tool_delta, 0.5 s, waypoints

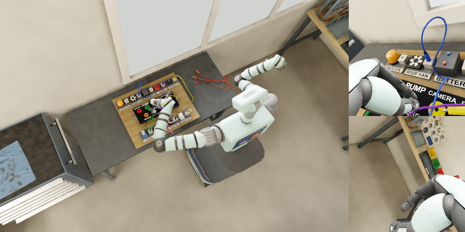R 894 1634 958, 16 97 -20, 79 0 61, 11, tips 13 23 104, 13 55 105, 5 37 62. L -12 1749 722, 3 96 29, 99 0 -10, 0, tips 11 -34 104, 14 -43 105, 5 -36 61. Base. Camera 2694, 7 94 33, 100 -7 0

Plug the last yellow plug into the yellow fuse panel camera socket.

R501501500500500500500t500500500i499501500m500500500 L516512458497492508500t502496499i501504499m501500498 B500500500
